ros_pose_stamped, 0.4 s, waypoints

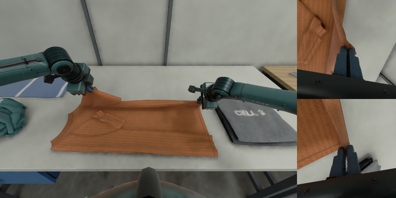R 592 -258 891, 56 0 -83, 83 -1 56, 5. L 562 255 989, 50 0 -87, 87 -3 50, 3. Base. Head 0 42. Camera 113 0 1337, 74 0 -67, 0 -100 0
right_pose: {position: {x: 0.5921, y: -0.2584, z: 0.8906}, orientation: {x: 0.681, y: 0.671, z: 0.210, w: 0.206}}
right_gripper: {position: 0.0054}
left_pose: {position: {x: 0.5616, y: 0.2550, z: 0.9893}, orientation: {x: 0.693, y: 0.673, z: 0.187, w: 0.178}}
left_gripper: {position: 0.0030}
base: {forward: 0.0000, left: 0.0000, turn_left: 0.000}
head: {pan: 0.001, tilt: 0.734}

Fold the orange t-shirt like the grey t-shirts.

right_pose: {position: {x: 0.5787, y: -0.2584, z: 0.8832}, orientation: {x: 0.678, y: 0.668, z: 0.219, w: 0.214}}
right_gripper: {position: 0.0071}
left_pose: {position: {x: 0.5265, y: 0.2559, z: 0.9620}, orientation: {x: 0.689, y: 0.671, z: 0.195, w: 0.191}}
left_gripper: {position: 0.0011}
base: {forward: -0.0001, left: 0.0000, turn_left: 0.000}
head: {pan: 0.001, tilt: 0.735}
